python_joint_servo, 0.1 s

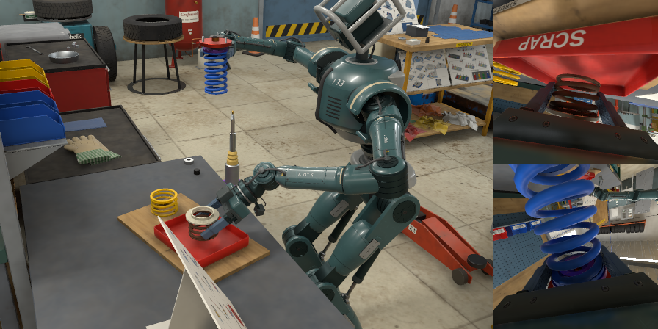R joints 88 85 -77 96 -7 61 103, 458 -298 1162, 31 95 -2, -95 31 -1, 85. L joints 65 73 -78 107 34 -43 62, 576 379 884, 80 5 -60, -7 100 -1, 77. Torso joints 331. Base. Camera 680 1502 1602, -17 -88 -43, -98 18 2
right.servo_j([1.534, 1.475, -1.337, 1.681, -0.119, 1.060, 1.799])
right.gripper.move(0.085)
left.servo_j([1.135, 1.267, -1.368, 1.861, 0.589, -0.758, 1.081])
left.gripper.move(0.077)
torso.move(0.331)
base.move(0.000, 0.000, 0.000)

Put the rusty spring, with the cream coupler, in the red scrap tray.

right.servo_j([1.536, 1.478, -1.332, 1.686, -0.112, 1.057, 1.800])
right.gripper.move(0.071)
left.servo_j([1.116, 1.267, -1.369, 1.859, 0.563, -0.744, 1.101])
left.gripper.move(0.069)
